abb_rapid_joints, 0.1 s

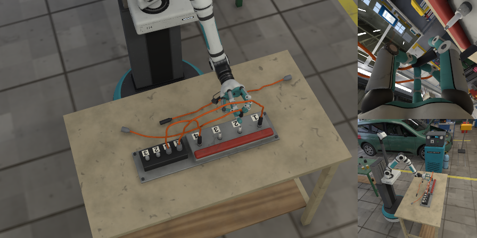R joints -23 41 116 23 -60 -87, 730 193 966, 99 6 -15, -3 98 19, 13, tips 0 -15 132, 49 -16 153, 8 13 132, -7 11 132, -53 -18 154. Torso joints 654. Base. Camera 1724 -279 2618, -53 11 -84, 27 96 -4
MoveAbsJ [-22.8,41.0,115.8,22.5,-59.7,-87.4], vmax, fine, tool0;
g_MoveTo 12.7;
Set_thumb [0.0,-15.3,132.2];
Set_index [49.0,-16.2,152.7];
Set_middle [7.9,12.7,132.2];
Set_ring [-7.3,10.6,131.7];
Set_little [-52.8,-18.4,154.2];
Set_torso [653.9];
Set_base [0.0,0.0,0.0];

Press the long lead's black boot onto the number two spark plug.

MoveAbsJ [-22.6,45.4,112.2,22.5,-62.7,-92.5], vmax, fine, tool0;
g_MoveTo 0.0;
Set_thumb [0.0,-6.5,125.5];
Set_index [49.0,-16.3,152.6];
Set_middle [4.6,4.9,126.9];
Set_ring [-4.3,4.1,126.7];
Set_little [-53.0,-17.6,154.2];
